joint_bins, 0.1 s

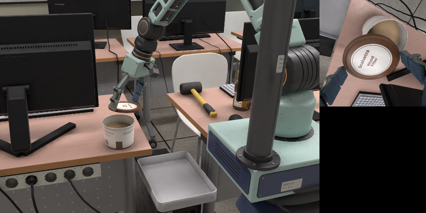R joints -12 35 18 108 5 22 -18, 498 293 858, 15 30 -94, -64 76 14, 115. Torso joints 322. Camera -605 518 1339, 87 -28 -40, -30 -95 1

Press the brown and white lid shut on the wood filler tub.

124 130 127 130 128 124 130 196 128
